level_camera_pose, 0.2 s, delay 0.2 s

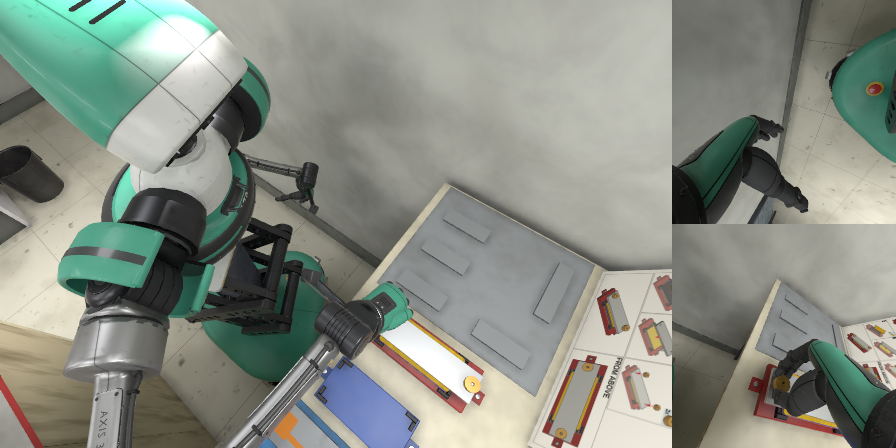R 61 654 179, -1 100 0, 76 1 65, 18, tips 15 29 124, 24 60 125, 6 65 125, -10 43 56, -22 42 51. L -203 970 680, -80 60 9, -57 -69 -44, 96, tips 15 12 123, 21 -106 124, 4 -106 125, -13 -107 122, -28 -104 102. Base. Camera 1574, -3 86 51, 100 4 0
R515664295499600500576501565018t500500500i500500500m500500500r500500500l500500500 L449742420420560509443431456096t500500500i500500500m500500500r500500500l500500500 B500500500

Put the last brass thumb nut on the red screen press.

R515664294500600500600500493003t500508497i499496498m500490496l501499501
